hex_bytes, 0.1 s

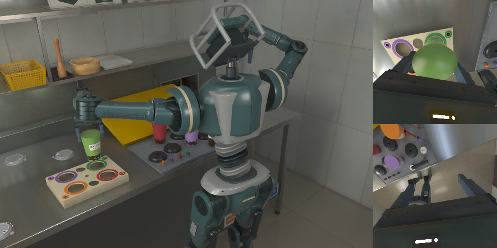R 274 467 1720, 0 100 0, 87 0 49, 110. L -455 711 1372, 1 100 0, 96 -1 28, 91. Base. Camera 902, -1 43 90, 100 2 0

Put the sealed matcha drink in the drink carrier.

8008008008008008000007F28168A080E802802386800800800
